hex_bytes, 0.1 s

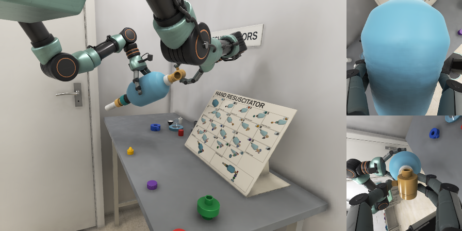R 33 52 899, -78 47 43, 47 88 -11, 45, tips 0 -30 145, 12 32 146, -12 32 146. L -110 133 972, 42 90 -9, -41 10 -90, 117, tips 0 67 146, 12 -67 147, -12 -68 147. Base. Camera 396, 1 25 97, 100 -4 0

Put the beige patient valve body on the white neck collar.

800806823800800800C3480080080080080080080080080080080080080080080030A800800800800800800800800800800800800
